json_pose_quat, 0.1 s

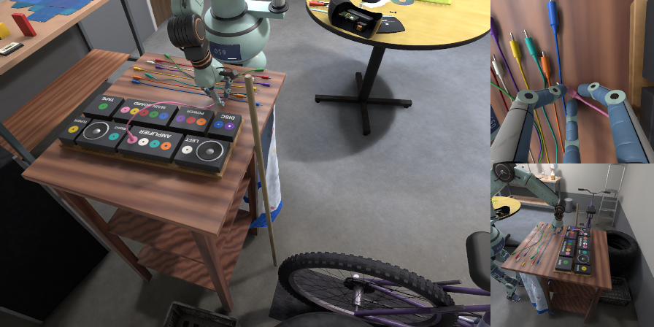R 494 147 890, -21 18 -96, 73 -62 -28, 21, tips 0 -18 146, 16 9 146, -16 9 147. Base. Camera 1195 456 1478, -60 -21 -77, -27 96 -5
{"arm": {"position": [0.494, 0.147, 0.890], "rotation": [0.126, -0.899, -0.415, 0.059], "gripper": 0.021, "thumb": [0.000, -0.018, 0.146], "index": [0.016, 0.009, 0.146], "middle": [-0.016, 0.009, 0.147]}, "base": [0.000, 0.000, 0.000]}

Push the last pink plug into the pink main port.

{"arm": {"position": [0.490, 0.150, 0.888], "thumb": [0.000, -0.019, 0.147], "middle": [-0.017, 0.009, 0.147]}}
